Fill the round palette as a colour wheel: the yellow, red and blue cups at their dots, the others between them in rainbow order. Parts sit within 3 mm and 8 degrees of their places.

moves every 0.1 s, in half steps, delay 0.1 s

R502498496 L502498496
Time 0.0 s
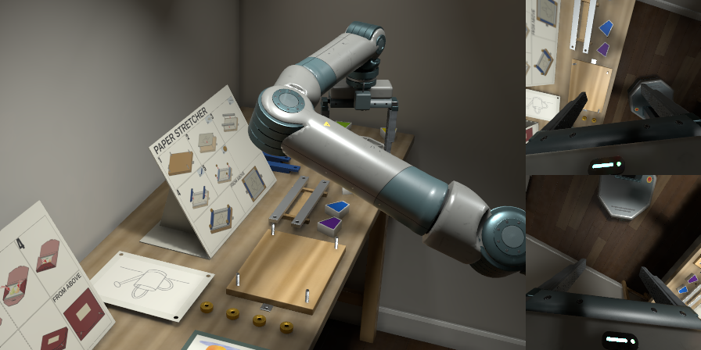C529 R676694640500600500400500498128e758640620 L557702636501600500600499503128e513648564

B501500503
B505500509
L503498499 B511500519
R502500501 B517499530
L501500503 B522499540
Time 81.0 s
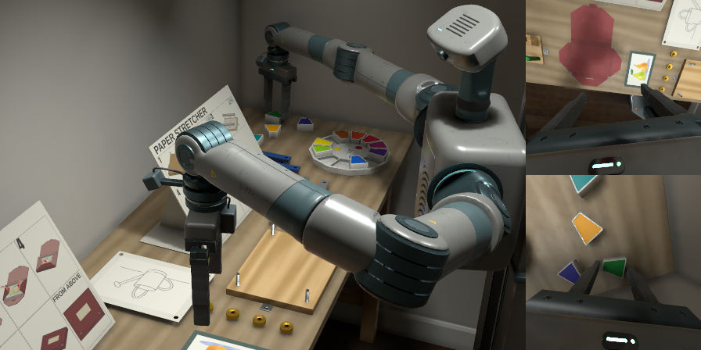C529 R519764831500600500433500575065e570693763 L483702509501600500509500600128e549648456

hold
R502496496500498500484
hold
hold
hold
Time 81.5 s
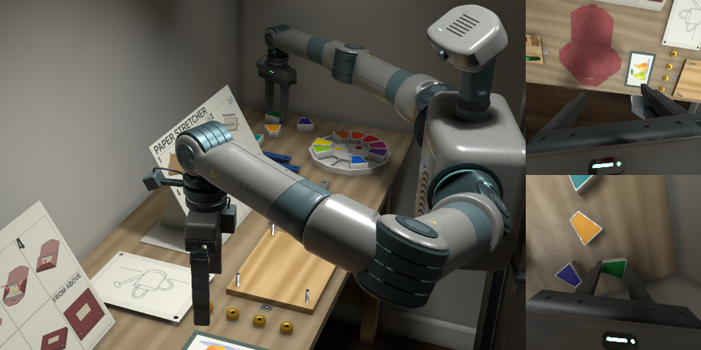C529 R519766831500600500433500574052e568694762 L483702509501600500509500600128e549648456

hold
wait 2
R504468497
R504442496
R509432482500492500500
R517440466500484500500
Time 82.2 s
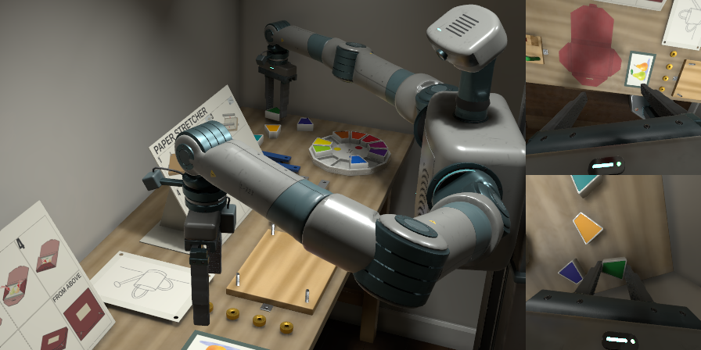C529 R519761831500600500433500574053e569692763 L483702509501600500509500600128e549648456

R524454454500476500500
R528462445499470502500
R534468428499462502500
R543474412497452501500
R552480394498442499500
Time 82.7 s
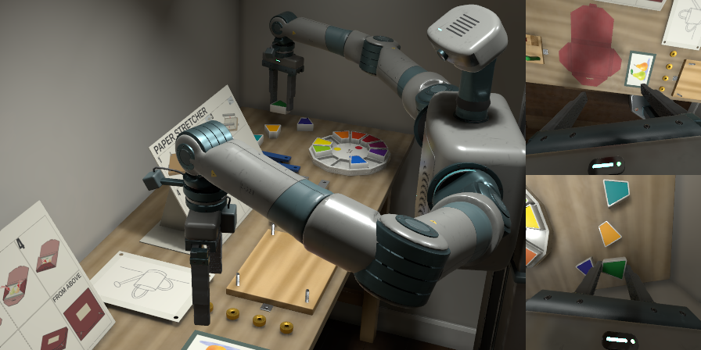C529 R523753822500600501420499560053e588690768 L483702509501600500509500600128e549648456

R562486374498432499500
R568492357498422499500
R574496345496416500500
R577498339496412500500
R577498339496412500500
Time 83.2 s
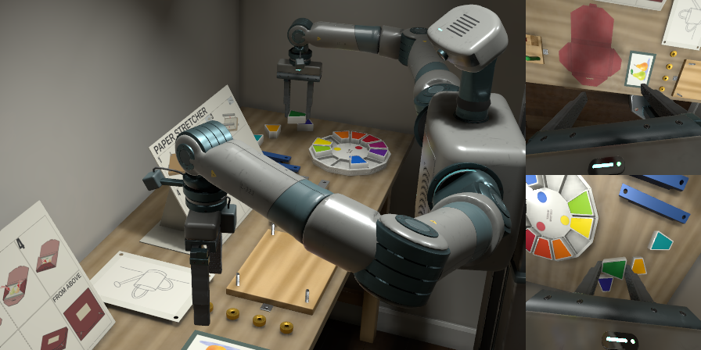C529 R536751796500600502401499515053e615684770 L483702509501600500509500600128e549648456

R577500339496412498500e590476485
R576502341496412498500e578478483
R571506347496414498500e566484484
R564514364496424498500
R553520392498440499500
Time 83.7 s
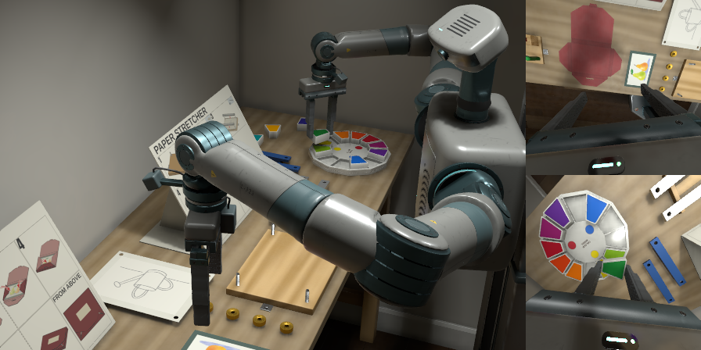C529 R552752763500600501412500452053e636677767 L483702509501600500509500600128e548648456

R533516431497462501500
hold
R506502488
hold
hold
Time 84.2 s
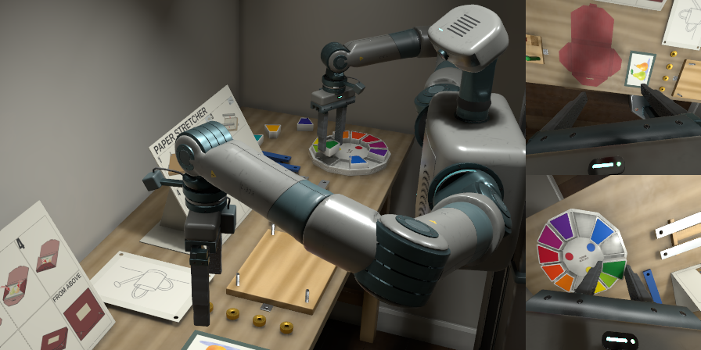C529 R556754755500600500422499438053e640676766 L483702509501600500509500600128e548648456

R503518499500498500500
R502536501
R502544501
R500540500
R500528500
R501518498500500500515
